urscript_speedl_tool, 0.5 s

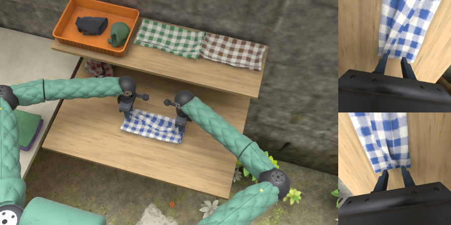R 70 1649 793, -2 99 -10, 28 10 96, 36. L -183 1652 864, -3 99 -10, -27 -11 -96, 37. Base. Camera 1705, 0 89 46, 100 -1 0

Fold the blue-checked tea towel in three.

speedl(in_tool([0.002, -0.077, 0.034, -0.15, 0.01, 0.00]), a=5) # right
rq_move(163) # right
speedl(in_tool([0.004, 0.085, 0.029, 0.16, 0.00, 0.00]), a=5) # left
rq_move(163) # left
set_base([0.000, 0.000, 0.000])
